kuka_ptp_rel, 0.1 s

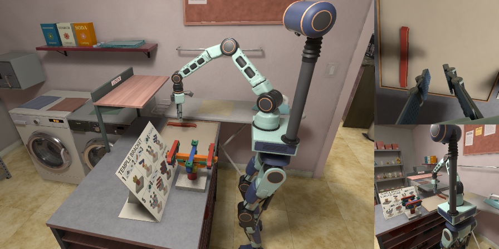R joints 28 41 26 89 -20 55 -22, 569 -97 143, 0 0 -100, -44 90 0, 34. Torso joints 431. Base. Camera 182 1160 844, 22 -84 -50, -97 -24 -3

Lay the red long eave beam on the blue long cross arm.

PTP_REL {A1 0.88, A2 2.35, A3 -1.68, A4 -2.67, A5 0.72, A6 -0.18, A7 1.53}
